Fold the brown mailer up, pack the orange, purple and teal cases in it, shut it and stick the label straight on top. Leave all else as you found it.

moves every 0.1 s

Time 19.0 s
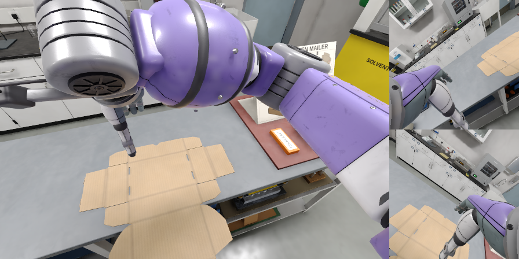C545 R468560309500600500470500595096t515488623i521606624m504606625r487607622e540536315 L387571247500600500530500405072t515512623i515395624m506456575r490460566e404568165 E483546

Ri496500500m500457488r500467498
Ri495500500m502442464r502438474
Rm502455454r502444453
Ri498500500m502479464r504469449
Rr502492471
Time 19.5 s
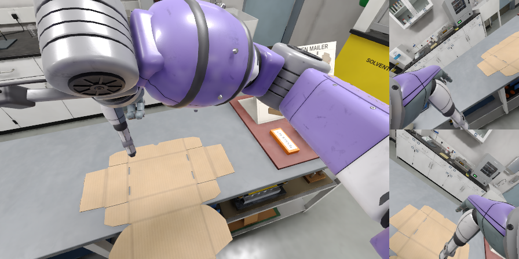C545 R468560309500600500470500595072t515488623i516604624m506545582r490541579e540536315 L387571247500600500530500405072t515512623i515395624m506456575r490460566e404568165 E483546

Rm500498493
Rm500499496r500500495
hold
hold
hold
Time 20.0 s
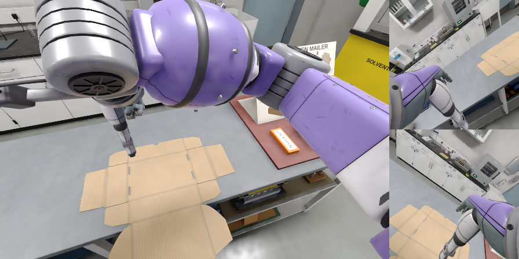C545 R468560309500600500470500595071t515488623i516605624m506543575r490541566e540536315 L387571247500600500530500405072t515512623i515395624m506456575r490460566e404568165 E483546

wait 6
L501501503500501500500
L502503507501502500500
L504505512501504501500e497503506
L506507517501505501500e495504510
L508509521502506501500e495504510
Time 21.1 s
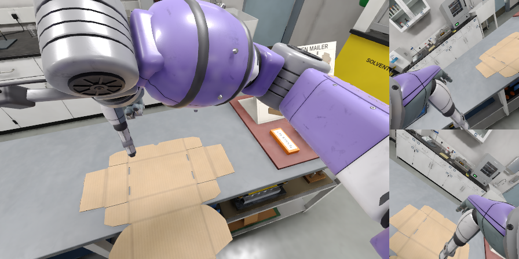C545 R468560309500600500470500595071t515488623i516605624m506543575r490541566e540536316 L389573252499600501525501403072t515512623i515395624m506456575r490460566e403568168 E483546

L510511524503508501500e495503511
L513512527503510502500e494504513
L516512530503510503500e493504515
L519514532503511503500e493504516
L522515532504513503500e493503517
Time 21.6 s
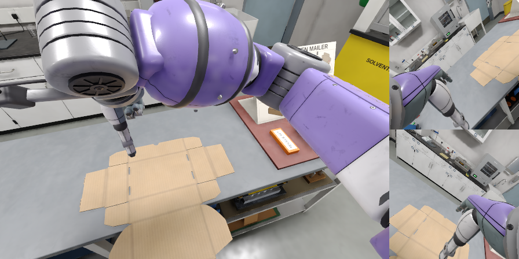C545 R468560309500600500470500595071t515488623i516605624m506543575r490541566e540536315 L396580267496600506508506400072t515512623i515395624m506456575r490460566e399570175 E483546

L526516532504514504500e492503517
L528516530504514504500e492503518
L531517529504515505500e492501518
L533518527504516505500
L534518523504516505500
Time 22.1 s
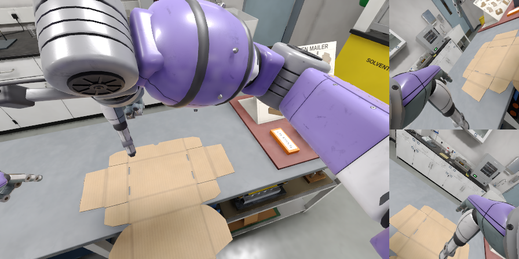C545 R468560309500600500470500595071t515488623i516605624m506543575r490541566e540536315 L411589283490598514479512403072t515512623i515395624m506456575r490460566e394570185 E483546

L535519519505516505500e494499515
L535519516505516505500e493496514
L534519511504516504500e494496513
L533519507503516504500e494495512
L531520503503515504500e494494511
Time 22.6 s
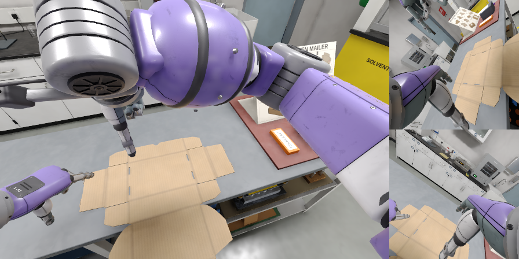C545 R468560309500600500470500595071t515488623i516605624m506543575r490541566e540536315 L429599291486596524451515414072t515512623i515395624m506456575r490460566e391569193 E483546

L527518500503514504500e494494509
L525518497503513504500e495494508
L522516496502512503500e495494507
L520515494501511502500e495494507
L517513493501509502500e496494505
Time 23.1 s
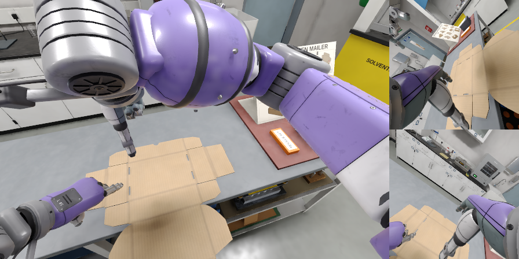C545 R468560309500600500470500595071t515488623i516605624m506543575r490541566e540536315 L442608290486594531431514429072t515512623i515395624m506456575r490460566e388566198 E483546

L513511493501508502500e497495503
L510508494501506501500e497496503
L507507495501505501500e498497502
L505504497e499498501
L502502499500501500500
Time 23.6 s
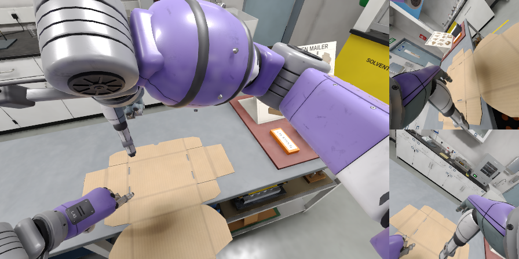C545 R468560309500600500470500595071t515488623i516605624m506543575r490541566e540536315 L447613287487593535424513436072t515512623i515395624m506456575r490460566e387564199 E483546

hold
L500500500
hold
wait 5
R509514498503492499500t500505501i499496501e517502501 L500501500t500495502i500511502
R518528497505485498500t500510501i499490501e534509501 L500503500t500490501i500516500
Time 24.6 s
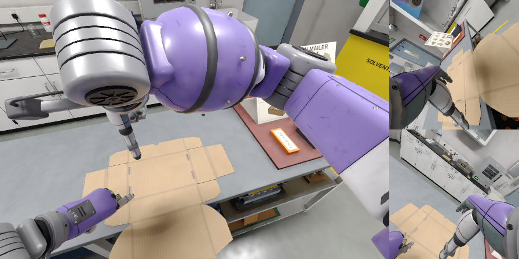C545 R470564309501600503463498593067t515490624i515603625m506543575r490541566e543536316 L448613287487593534424513436067t515510624i515400625m506456575r490460566e387564199 E483546

R524534496506482498500t500512501i500489501e541515498 L501505500t500488501i500516497
R523534496506482498500t500511499i500487497e541517495 L501504500t500488500i500512490
R519535497506481498500t500511494i500487489e541516493 L500504499500501500500i501512483
R516535500505481498500t500512487i501486483 L500505499t500496499i501510487
R515536504505482498500t500512484i501490486 L500505500t500500497i501503492
